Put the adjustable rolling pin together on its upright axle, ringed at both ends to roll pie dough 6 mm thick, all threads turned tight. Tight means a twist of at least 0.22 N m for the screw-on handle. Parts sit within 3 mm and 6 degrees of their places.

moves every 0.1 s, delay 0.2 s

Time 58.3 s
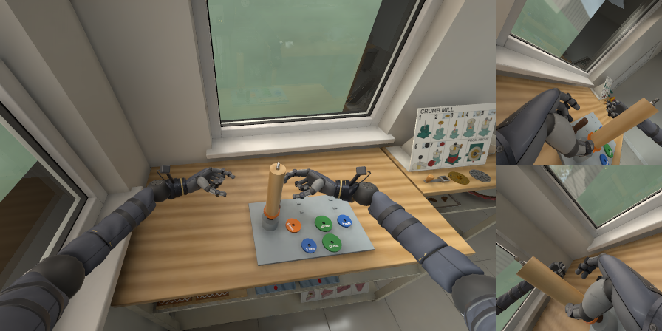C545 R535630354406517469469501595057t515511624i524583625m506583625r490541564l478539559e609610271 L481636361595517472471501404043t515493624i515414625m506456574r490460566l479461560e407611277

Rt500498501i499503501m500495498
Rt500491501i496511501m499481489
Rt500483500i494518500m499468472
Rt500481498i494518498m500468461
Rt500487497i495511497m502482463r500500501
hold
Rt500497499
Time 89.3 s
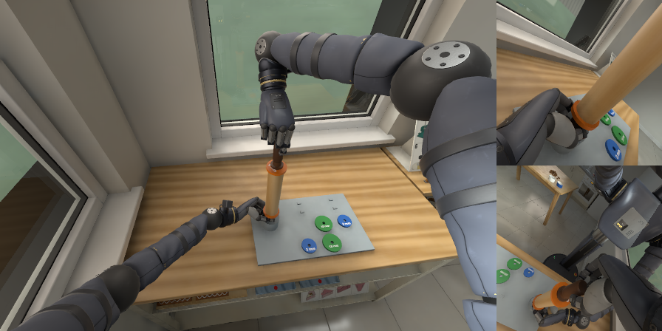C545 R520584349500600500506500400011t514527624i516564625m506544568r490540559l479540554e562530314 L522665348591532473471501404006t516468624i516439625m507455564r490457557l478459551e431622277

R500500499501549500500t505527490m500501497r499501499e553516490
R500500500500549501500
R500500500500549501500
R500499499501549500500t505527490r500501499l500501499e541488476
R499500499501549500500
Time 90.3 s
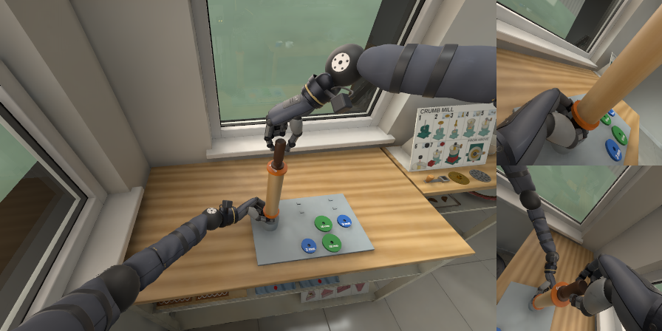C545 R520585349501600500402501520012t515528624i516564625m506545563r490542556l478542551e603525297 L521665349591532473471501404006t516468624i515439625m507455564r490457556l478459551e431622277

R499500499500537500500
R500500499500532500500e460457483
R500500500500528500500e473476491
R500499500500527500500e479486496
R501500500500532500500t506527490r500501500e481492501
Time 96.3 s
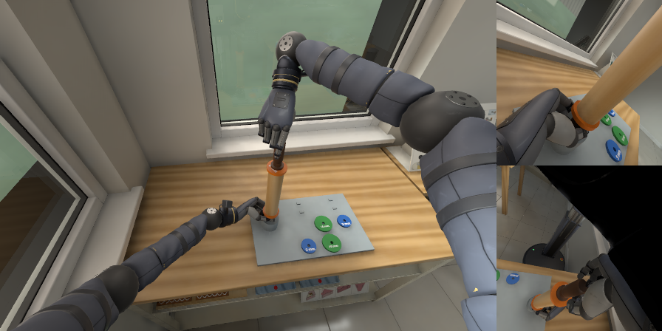C545 R520585349499600499479499402028t515517624i515576626m506544574r490541566l479539560e572544316 L522665348591532473471501404005t516468624i516440625m507455563r490457556l478458551e431622277

R501499501501465500500e470468492
R500500500500472500500e481482494
R501500500500479499500
R501499501500484499500e493493496 Lt499491497i501508497
R500499500500488500500
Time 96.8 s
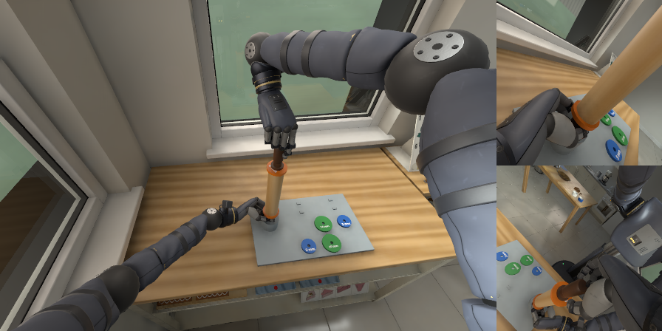C545 R520585349499600500542500409028t515517624i515576626m506544574r490541566l479539560e556526313 L522665349591532473471501404005t516467624i516440625m507455563r490457556l478458551e431622277

Lt499489497i501510497
R500500500 Lt499490497i501508497
R501500501500500500500
Li502509497
Lt499488496i502511497
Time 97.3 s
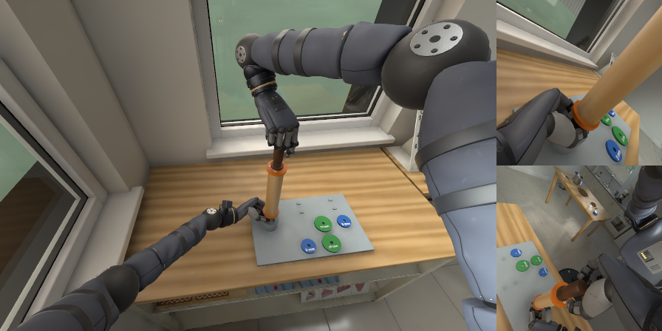C545 R520584349500600500558500419028t515517624i515576626m506544574r490541566l479539560e554524312 L521665349591532473471501404005t516468624i516440625m507455563r490457556l478458551e431622277

R499501500t500508500i500492500 Lt499485495i502513496
Rt500512500i500488500
R500501500t500512500i500487500 Lt499490497i501508497
Rt500509500i500494500 Lt499489497i501509497
Rt500502499i500495498 Lt499490497i501508497
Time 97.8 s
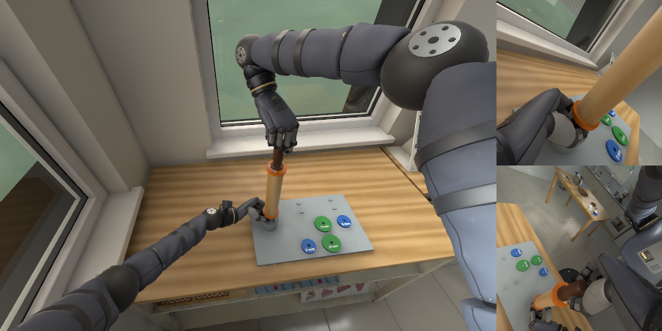C545 R520585349500600500558500419015t515526624i515567626m506544574r490541566l479539560e554524312 L521665349591532473471501404005t516468624i516440625m507455563r490457556l478458551e431622277

Rt501513496i502484495m500500498r500500498l500501498
Rt502523491i504475490m500500497r500500497l501500497
Rt503527490i505473489m500500497l501501497 Lt499489496i501510497
R500500500500504500500t503528490i505472489m500500497r500500497l501501497 Lt499490497i501508498
R500500500500511500500m500500497r500500497 Lt499489497i501510497
R500500500500521500500m500500497r500500497l500500498 Lt499490497i501508497
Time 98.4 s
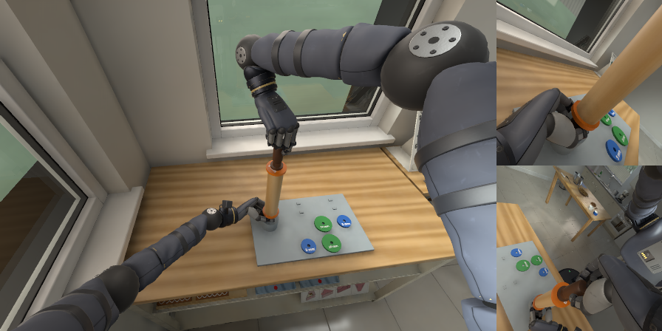C545 R520585349500600500557500418011t515528624i515564625m507544571r490541563l479540557e554524312 L521665349591532473471501404005t516468624i516440625m507455563r490457556l478458551e431622277

R500500500500531500500t503522493i502479492m500500497r500500497l500500498e517515505
R500500500500538500500t504513496i500488496m500500497l500500498
R501501501500544500500m500500497r500501497l500501498 Lt499489497i501509497
R501501500500548500500t505517495i502485495m500500497l500501498 Lt499488496i501510497
R501500499500549501500t504520494i502482494e547508495 Lt499486495i501512496
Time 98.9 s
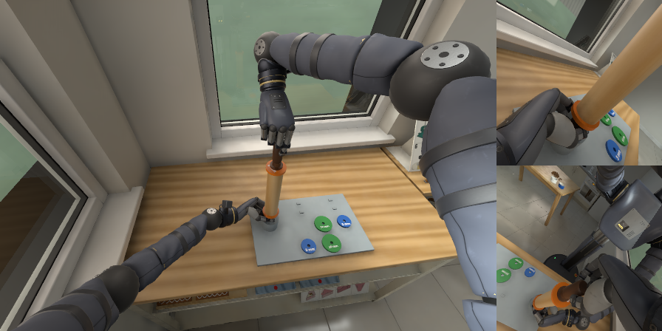C545 R520585349500600500508500400012t514527624i516564625m507544566r490541559l479540553e560529314 L521665348591532473471501404005t516468624i516440625m507455563r490457556l478458551e431622277

R501500500501548500500t504522493i503479493m500501498r499501499l500501499e552513492 Lt499488496i501510497
R501501500500548500500t505525492i504477492e552517489 Lt499487496i502512496
R500500500500549501500t505528490i505474490r499501499 Lt499486496i502513496
R500500500501549500500t505529490i504473489r500501499 Lt499487496i502511496
R500501500501549500500 Lt499485495i502512496
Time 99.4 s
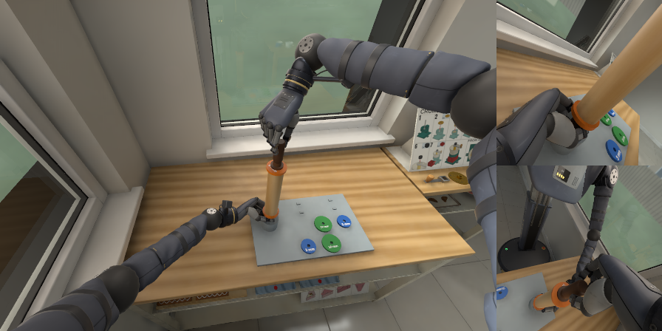C545 R520585349501600499426500433012t514528624i518564625m507545563r490542557l478542551e584534311 L521665349591532473471501404005t516468624i516440625m507455563r490457556l478458551e431622277

R500500500501549500500t509527490i497473488
R501500500501548500500i505474490e525477474
R500501500501546500500
R499501499501543500500e502461478 Lt499487496
R500500499500540501500t503527490i504474489 Lt499490497i501508497
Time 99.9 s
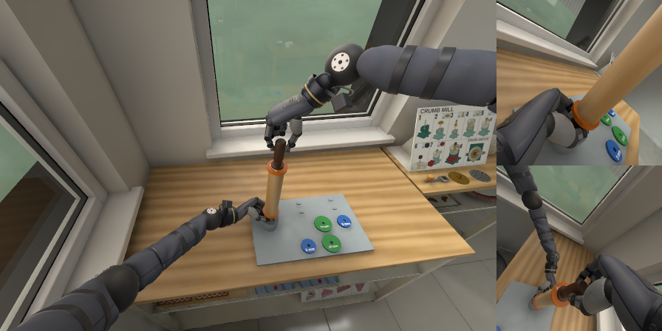C545 R520585350501600500402501518012t517528624i516564625m507545563r490543556l478542551e603529299 L521665349591532473471501404005t516468624i516440625m507455563r490457556l478458551e431622277

R500501500500537500500t502526491i503475490e475448481
R499501500500535500500t501519494i502481493
R500500500500533500500t501515496i503485496
R500500500500532500500t501518495i503482494e459464487
R501501500500533500500t501512497i502487496l500500499e470481495 Lt499487496i501511496
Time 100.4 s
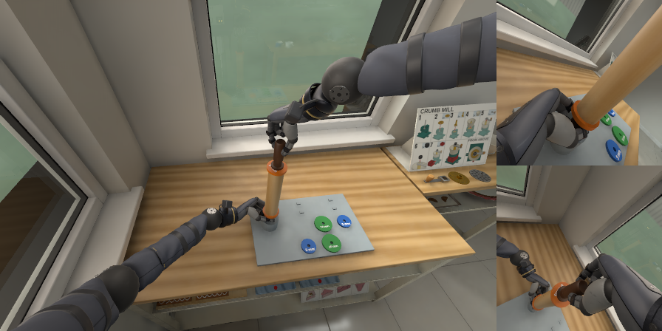C545 R520585349500600500438500578012t517528624i515564625m507545563r490543556l478542551e595504288 L521665349591532473471501404005t516468624i516440625m507455563r490457556l478458551e431622277

R501501501500537500500e481495505 Lt499486496i501513496
R500501501500542500500t501516496i502484495e488507515 Lt499490497i501508498
R500501501500546500500t501519495i503481494e489516523
R500500501500548500500t501521493i503479492e487523529
R500501500500549500500t502524492i504476491l500500501e480523529
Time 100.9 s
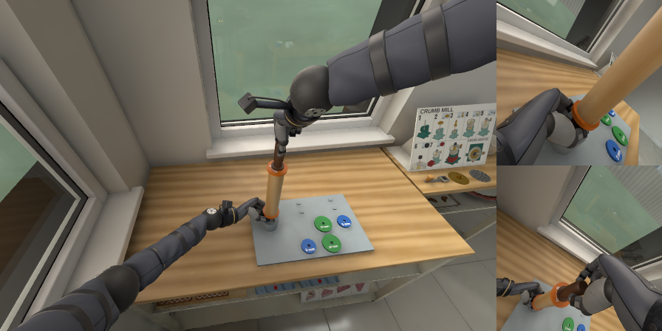C545 R520585349500600500502500600012t517528624i515565625m507545563r490543556l478542550e580495288 L521665349591532473471501404005t516468624i516440625m507455563r490457556l478458551e431622277

R500501500500549500500t502526490i505474489
R499500500500549500500t502528490i505473489e469517521 Lt499488497i501510497
R499500499500549500500t502527490l501500500e476527525 Lt499487496i501511496
R501501500499548500500t504527490 Lt500486495i502513495
R501501500499548500500
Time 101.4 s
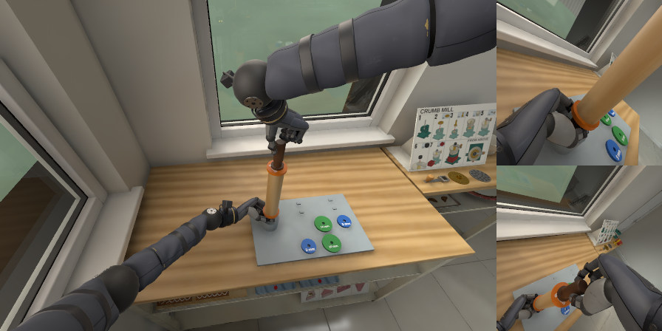C545 R520585350500600501581500559011t514528624i517564626m507545563r490543556l478542551e568506301 L522665349591532473471501404005t516468624i516440625m507455563r490457556l478458551e431622277

R500500499500549500500e471511508 Li502512496
R500500500500548500500t505525491i504475490 Lt499485495
R500501501500543500500t504523492i503477491e483513507
R501501500499537500500t503515496i501485496m500500499
R500501500499528500500t503514496i502486496e484500499
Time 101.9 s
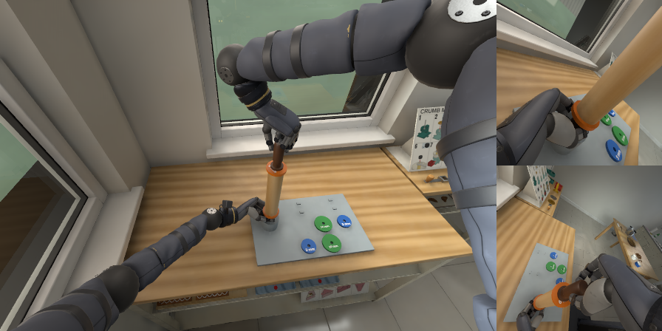C545 R520585349500600500596500472012t515528624i516564625m507545563r490543556l478542551e555515308 L522665349591532473471501404005t516468624i516440625m507455563r490457556l478458551e431622277

R501501500500519500500t503517495i503483495e479488492
R500500500501510500500t502519494i503480493m500500501
Rt501512497i502487496
Lt499487496i501510496
Lt499485495i501512496
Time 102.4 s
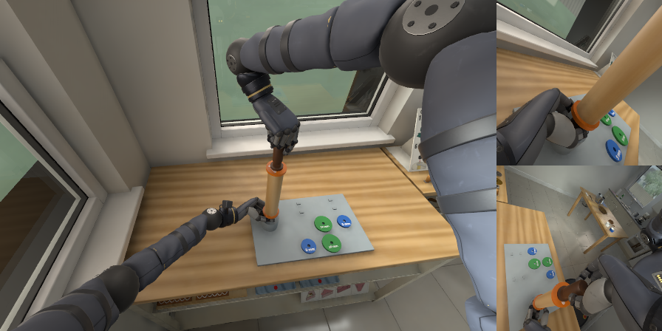C545 R520585349500600500578500437012t516528624i515565626m507545562r490543556l478542551e547515307 L522665349591532473471501404005t516468624i516440625m507455563r490457556l478458551e431622277

R500500500500499500500t501510498i501490498
R499500500500497500500t500503499i500497499 Lt500485495
R499501500500494500500t500499500i500501500 Lt499490497i501507498
R500501500500487500500t500498500i500502500e505499500 Lt499489497i501508497
R501500501500480500500t500497500i500503500 Lt499487496i501510497
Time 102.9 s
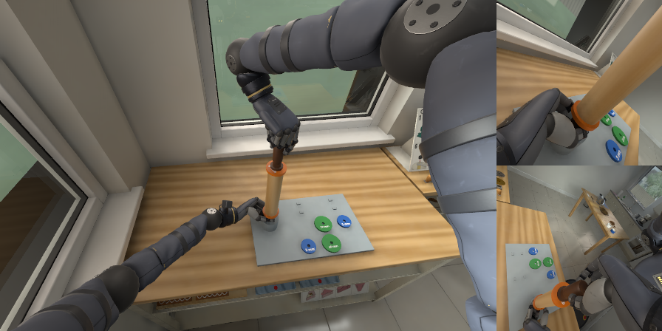C545 R520585349500600500580500440014t516527624i515565626m507545563r490543556l478542551e547515307 L521665349591532473471501404005t516468624i516440625m507455563r490457556l478458551e431622277

R501500501500470500500t500496500i500504500 Lt500486495i502511496
R500500500500461500500t499491500i500509500m500499505r500498504l500498504 Lt500485495i502512496
R500500499500453500500t499493500m500499506r500499504l500499503e522488494
R500500500500449500500m500500506r500498507l501498505e534494496
R500500500500447500500t500499500m499500506l500500503e544503500
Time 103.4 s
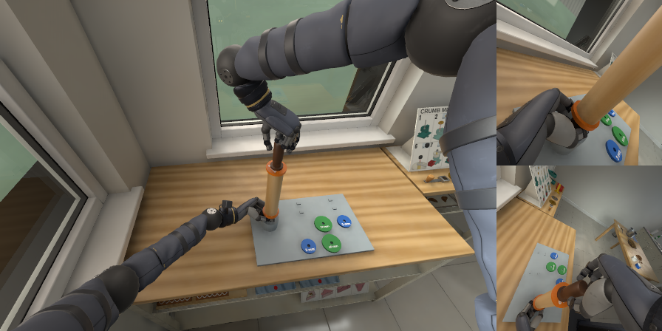C545 R520585349500600500600500490024t516519624i515573626m507544566r490542558l478541553e551511305 L522665349591532473471501404005t516468624i516440625m507455563r490457556l478458551e431622277

R501500500500446500500m499499505r500500503l500500503e548506499 Lt499490497i501507498
R501499501500447501500r500500502l500500502
R500499500500447501500m500500502r500500502 Lt499489497i501508498
R500500500501447500500l501500501e548506486 Lt499487496i501510496
R500500500501447500500r500500501l501500501 Lt499489497i501509497
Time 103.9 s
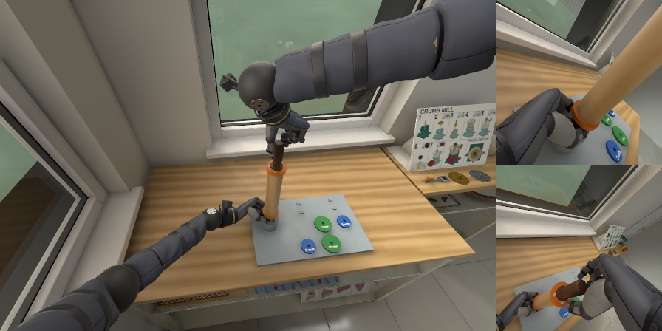C545 R520585349500600499561501579028t515517624i515577626m506543573r490541564l478540558e574511304 L521665349591532473471501404005t516468624i516440625m507455563r490457556l478458551e431622277

R500500500500447500500r500500501e548517485 Lt499488496i501510496
R501501500499449500500l500499501 Lt499490497i501507498
R501501501500453500500
R501501501500458501500e525521492
R500500501499461501500 Lt499488496i501510497
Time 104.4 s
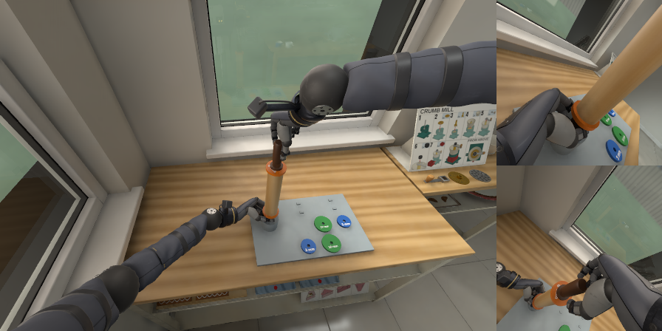C545 R520585349501600500467501594028t515517624i515577626m506543574r490540566l479539559e599518297 L521665349591532473471501404005t516468624i516440625m507455563r490457556l478458551e431622277

R500500501499461501500 Lt499486495i501511496
R500500502500461500500e509538509
R500501501501459500500e503549515 Lt499490497i500507498
R501502501500455500500e493550519
R501501501500452500500 Li501508498
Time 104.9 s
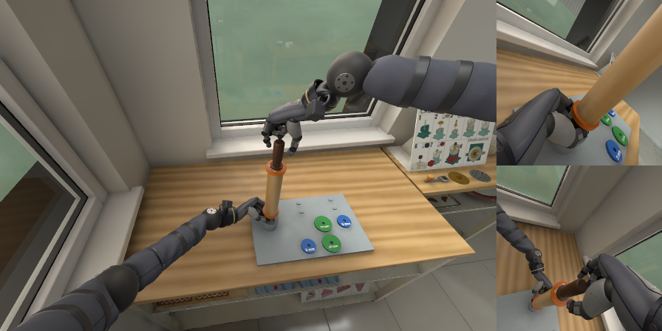C545 R520585349500600500411500546028t515517624i515577626m506543574r490540566l478539559e608533297 L521665349591532473471501404005t516468624i516440625m507455563r490457556l478458551e431622277

R499500500500448500500 Lt499488497i501510497
R499499500500446500500 Lt500486496i502511496
R499500500500446500500 Lt500485495i502512496
R499500500500446500500e453496521 Lt500486495i502511496
R499500500501446499500 Lt499486495
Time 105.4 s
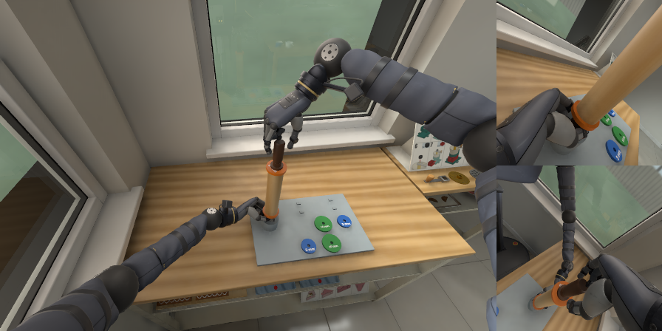C545 R520585349500600500411500455028t515517624i515577626m506543574r490540566l478539559e597550308 L521664349591532473471501404005t516468624i516440625m507455563r490457556l478458551e431622277

R500500500501448499500e452490514 Lt499485495i501512496
R499501500500455499500e458480508 Lt499487496i501510497
R499499501501461499500e464463502 Lt499486495i501511496
R500499501502463499500e466454496
R502499500501462499500e464456493 Lt499485495
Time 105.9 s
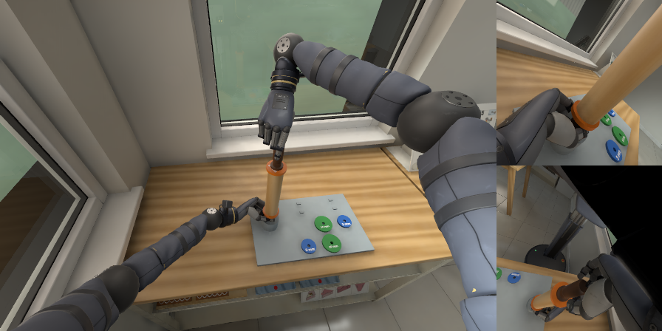C545 R519585349499600499483499401028t515517624i515577626m506544574r490540566l478539559e572545316 L522664348591532473471501404005t517467624i516440625m507455563r490457556l478458551e431622277

R501499500500463499500e467467492 Lt499487496i501510497
R500499501500470499500e478480493 Lt499486495i501512496
R501500501500478500500 Li502512496
R501500500500483500500e494493497
R501499500500487500500
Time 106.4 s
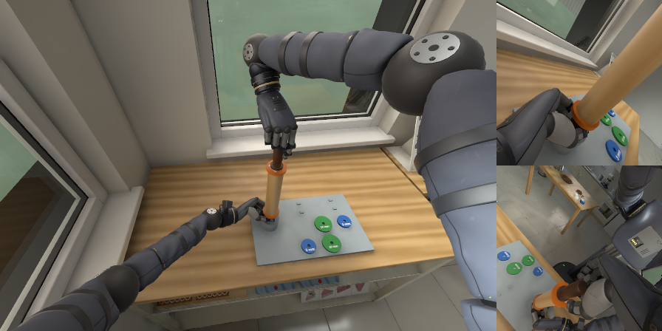C545 R520585349500600500545500411028t515517624i515577626m506544574r490540566l478539559e556527313 L522665349591532473471501404005t516467624i516440625m507455563r490457556l478458551e431622277

R500499500500493500500
hold
hold
R499501501t500502500i500497500
R498501501t500510500i500489500
